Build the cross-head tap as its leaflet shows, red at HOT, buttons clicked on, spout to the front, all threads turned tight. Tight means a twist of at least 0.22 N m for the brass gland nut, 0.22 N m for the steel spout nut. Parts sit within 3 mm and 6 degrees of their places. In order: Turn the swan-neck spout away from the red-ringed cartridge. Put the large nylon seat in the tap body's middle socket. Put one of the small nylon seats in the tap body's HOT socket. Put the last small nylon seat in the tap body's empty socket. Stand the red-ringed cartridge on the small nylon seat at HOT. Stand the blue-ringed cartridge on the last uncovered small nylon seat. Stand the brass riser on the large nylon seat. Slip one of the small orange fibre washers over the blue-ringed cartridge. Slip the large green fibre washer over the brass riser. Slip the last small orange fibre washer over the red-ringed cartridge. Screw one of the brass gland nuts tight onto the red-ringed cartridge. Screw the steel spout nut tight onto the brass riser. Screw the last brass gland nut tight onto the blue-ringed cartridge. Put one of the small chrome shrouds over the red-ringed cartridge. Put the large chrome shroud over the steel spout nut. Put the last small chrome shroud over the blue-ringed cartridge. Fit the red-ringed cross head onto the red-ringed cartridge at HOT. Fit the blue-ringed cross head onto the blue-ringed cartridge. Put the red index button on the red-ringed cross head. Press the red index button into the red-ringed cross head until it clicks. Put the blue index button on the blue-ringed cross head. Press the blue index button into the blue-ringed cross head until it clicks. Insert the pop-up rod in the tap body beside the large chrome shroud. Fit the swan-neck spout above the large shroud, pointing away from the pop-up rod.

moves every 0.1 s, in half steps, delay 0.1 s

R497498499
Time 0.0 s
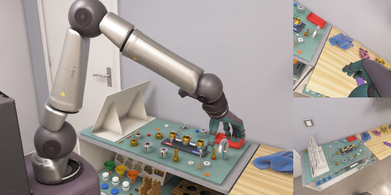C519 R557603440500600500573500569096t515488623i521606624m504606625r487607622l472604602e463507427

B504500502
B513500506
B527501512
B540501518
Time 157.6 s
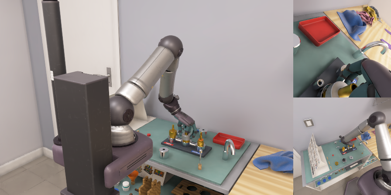C519 R551661574501600501588500452040t517518624i524572625m506573626r490542556l478542551e524540527

R496500497499640503500
R497500499499642503500
R497500499501634502500t501527493i498487497m500487495
R497500499501600502500t500509499i499496499m500495499
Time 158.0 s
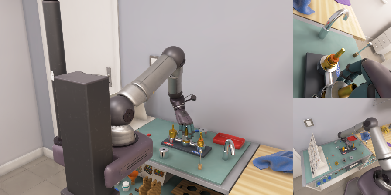C519 R551661573501600500526500403040t517518624i524572625m506573626r490542556l478542551e527552533

R497500499501560502500t500499500i500501500m500501500
R500500500t500497500i500503500m500503500
Rt500496500i500505500m500505500
R503500501500488500500t499493500i500510500m500509500r500500503l501498504
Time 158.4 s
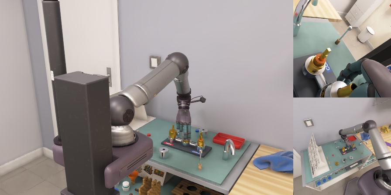C519 R550661573500600500491500400046t517514625i524575625m506575626r490542556l478542551e531558533

R502500499500468500500t498496500i500507500m500507500r500499504l500499503
R500500500500432500500t499499500r500500505l501498506
R499498498502400499500t499501500r500499505
R499498498500376500500r500500503l500500503
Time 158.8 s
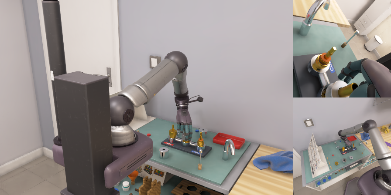C519 R551662573500600500513500401058t516510625i524583625m506583626r490542561l479539556e530557533

R499498498500366500500r500500502l500500502e469430482
R499498498500362500500t500501500m500499500r500500502l500500502
R499496498500362500500
R499496498500362500500r500499501
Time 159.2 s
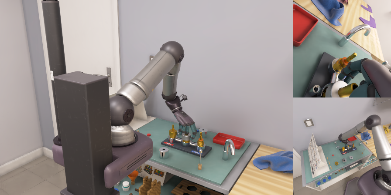C519 R551662574500600500577500436057t515511625i524583625m506582626r490541565l478539559e525546530

R499498498500362500500r500499501
R497498499502364499500
R497498499502364499500
R496498497501364502500e528470429
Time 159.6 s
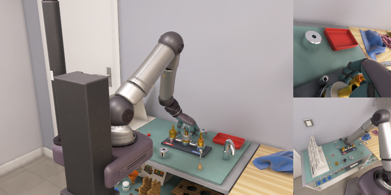C519 R551661574500600500600500509056t515511625i524583625m506582626r490540566l478539559e524536523

R496500495501362502500
R496500493501362502500
R496500493501362502500
R499500494501362502500
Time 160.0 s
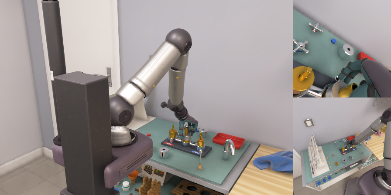C519 R550661574500600499564501576056t515511625i524583625m506582626r490540566l478539559e530532510

R505498496503364501500
R506498495503364501500e589582399
R509496496503364501500
R505496497503364501500
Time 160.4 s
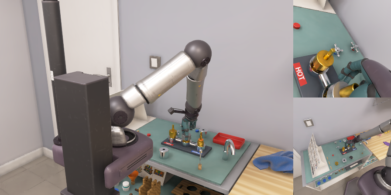C519 R550662574500600499492501600056t515511625i524583625m506582626r490540566l478539559e544541492

R505498497503364501500t500504500i500495500m500494500
R504498498501364502500
R505498497501370502500t500505500i500495500m500494500
R504498498499406503500t500504500i500495500m500494500
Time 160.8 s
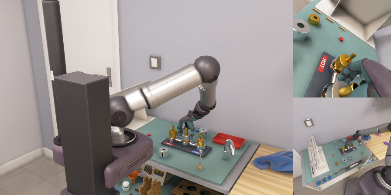C519 R550661573501600500424501565048t516514625i524578625m506577626r490540566l478539559e552555490

Rt499504500i500495500m500497500
Rt499500500i500495500m500499499
R501498497500496500500t500506499i499497499m500495498
Rt501520496i498491498m500488496r500500498l501500498
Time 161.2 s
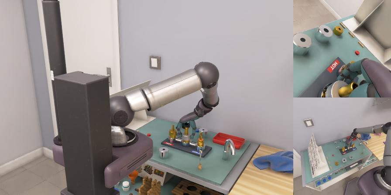C519 R550661573500600500408500539044t515516625i524575626m506576626r490540566l478539559e554562496

Rt503532491i498485496m500483494r500500497
R500498500500524500500t503533490i498483496m499481494r500500497l501500497
R500498500500566500500t503533490i498482496m499480494r500500497
R500498500500608500500t502533490r500500497l501500498
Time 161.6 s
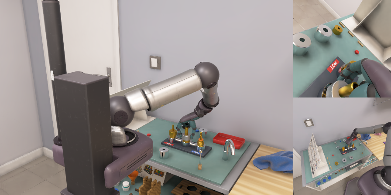C519 R551662573500600500410500544040t516519624i524574625m506574625r490540563l479539557e554562496

R500498500502632499500r500500497l500500498
R500498500502640499500r500500497l500500498
R502498499502642499500
R502498499500642500500t501534489m500482494r500501497l500501498
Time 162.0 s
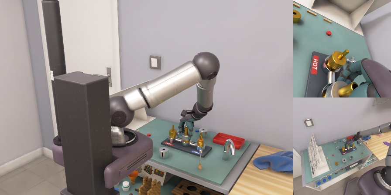C519 R550662574500600499461500592040t516519625i524573625m505573625r490540559l479539554e551551488

R501500497500642500500
R501500497501642497500e407422610
R503498496500642496500i499484496r499501499l500501499e392436630
R503498496498640496500
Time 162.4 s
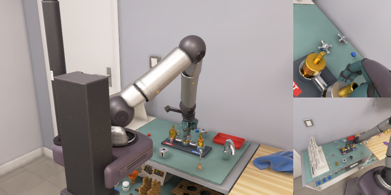C519 R550662574498600500539500592040t515518624i524573625m506573625r490541557l479540552e540537497

R503498496498636496500e393474628
R503498496499632498500r500502499l500501499
R503498496499634498500
R502498495497638499500
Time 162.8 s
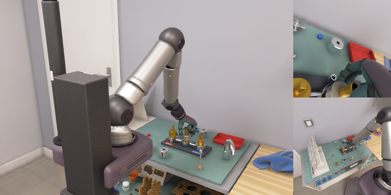C519 R551662574500600501592500539040t515518624i525572625m506573626r490543556l478542551e524532517

R500498496497640499500
R498498496496642502500
R498500496498642501500
R498500496499642503500t503536489
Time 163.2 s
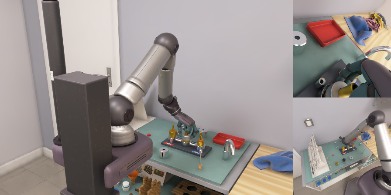C519 R551662574501600501592500461040t515518624i525572625m506573626r490543556l478542551e519538528

R496498497499640503500
R496498497499640503500
R496500497499640503500
R497500499500624500500
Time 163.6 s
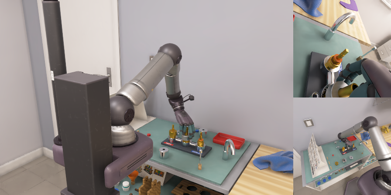C519 R551662573501600500537500407040t514518624i525572625m506573626r490543556l478542551e523549534

R497498499501584502500
Rt509535489
R496498500501516502500
Rt513535489
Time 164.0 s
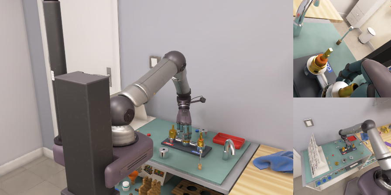C519 R551662573501600500492500400039t509518624i526571625m506573626r490543556l478542551e528557535

hold
Rt512531492i496488497m499485495
Rt505513498i498495499m500493498
Rt499499500i500501500m500501500
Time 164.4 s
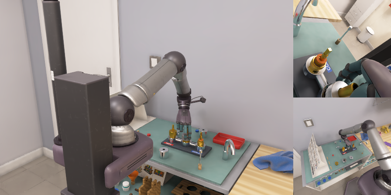C519 R551662573500600499491499400039t510518624i526571625m506573626r490543556l478542551e528557535

Rt499497500i500502500m500503500
Rt500496500i500504500m500505500
Rt503492500i499510500m500510500r500498504l500499503
Rt504494500i498510500m500507500r500499503
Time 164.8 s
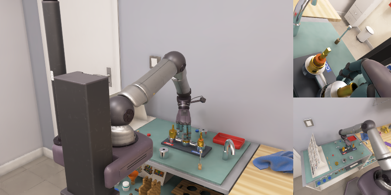C519 R550661573500600499490499400048t509514624i526576625m506578626r490543556l478542551e528557535

Rt504498500i498505500m500503499r500498507l501498505
Rt503501500r500500504l501499503
Rr500500504l500500503
Rt501501500r500500502l500500502
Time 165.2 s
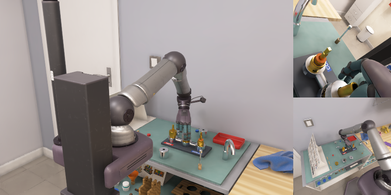C519 R551662574500600500490500400057t514510624i524583625m506582625r490541562l478540556e528557535

Rr500500502
Rl501500501
Rr500499501l501500501
Rr500499501
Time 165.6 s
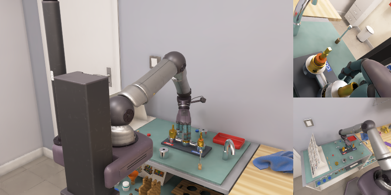C519 R551662574500600500490500400057t514511624i524583625m506582625r490541565l478540558e528557535

R501490497r500499501l500499501
R501468497
R496436497500496500500t501503500i499498500m500499500
R487402500500484500500t501508500i499496500m500497500r500500499l500500499
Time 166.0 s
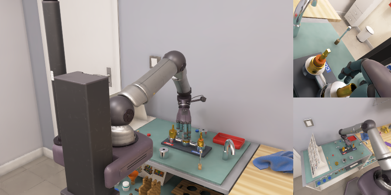C519 R551659574500600500490500400057t514511624i524583625m506582625r490540566l478539559e528557535

R473394500500466500500t500503500i500499500m500499500r500500501l501500500
R454414502500442500500t500498500r500500501
R439452503500424500500l500500501
R431488505500412500500
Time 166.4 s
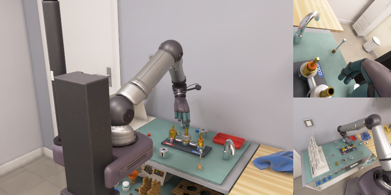C519 R546644574500600500511500401052t515514624i524581625m506581625r490540566l479539559e524545531

R427510506500408500500e451456500
R427522506500406500500e453462503
R427524505500406500500
R427526505500406500500
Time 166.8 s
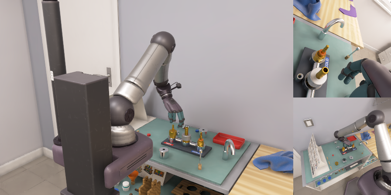C519 R535645575500600500560500420054t515512624i524581625m506581625r490540566l478539560e516536530

R427524505500408500500
R427526506500408500500
R429524506500408500500
R427526505500406500500
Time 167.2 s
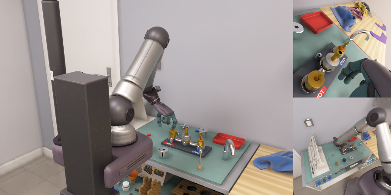C519 R523650577500600500592500461054t515512624i524581625m506581625r490540566l478539560e510532529

R427526505500406500500
R427526505500406500500
R428526504500408500500
R428524504501408502500
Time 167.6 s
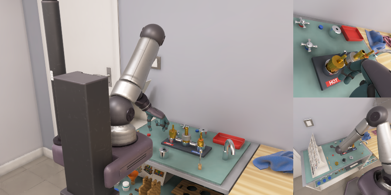C519 R511654578501600500599500513054t515512624i524581625m506581625r490540566l478539560e506529529

R428526504501408502500
R428526504501406502500
R428526504501406502500
R427526505501406502500
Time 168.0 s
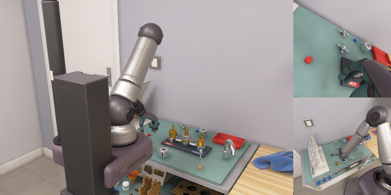C519 R499659579500600500579500562054t515512624i524581625m506581625r490540566l478539560e504528529

R428526504501408502500e530522503
R430524503500410500500e541528502
R437522504503418501500e546530502
R448518503503432501500e539526503
